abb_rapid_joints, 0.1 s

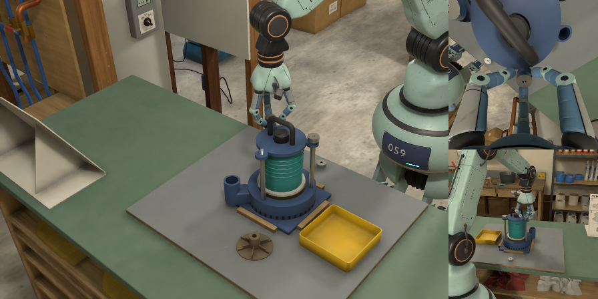R joints 24 19 96 3 59 45, 451 -196 1083, 1 0 -100, 34 -94 0, 32, tips 0 -23 146, 21 12 146, -20 13 146. Torso joints 302. Camera 1331 507 1802, -58 -57 -58, -67 74 -6
MoveAbsJ [23.8,18.8,96.2,2.9,59.4,44.7], vmax, fine, tool0;
g_MoveTo 31.7;
Set_thumb [0.0,-23.3,146.2];
Set_index [21.3,11.7,146.0];
Set_middle [-20.3,12.6,145.7];
Set_torso [302.2];

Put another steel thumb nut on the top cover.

MoveAbsJ [23.9,18.7,96.0,3.0,59.6,32.1], vmax, fine, tool0;
g_MoveTo 44.5;
Set_thumb [0.0,-30.1,146.3];
Set_index [25.3,14.8,147.0];
Set_middle [-25.3,14.6,146.8];
